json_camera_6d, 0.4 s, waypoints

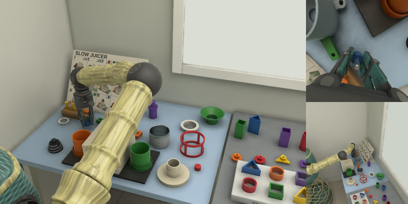R -315 87 1537, 2 85 52, -93 21 -31, 28. Base. Camera 926, -1 -85 -53
{"arm": {"position": [-0.315, 0.087, 1.537], "rotation": [0.371, 0.480, -0.795, -0.928, 0.206, -0.309], "gripper": 0.028}, "base": [0.000, 0.000, 0.000]}

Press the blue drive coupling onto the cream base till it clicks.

{"arm": {"position": [-0.255, 0.038, 1.394], "rotation": [0.585, 0.414, -0.698, -0.811, 0.317, -0.492], "gripper": 0.018}, "base": [0.000, 0.000, 0.000]}
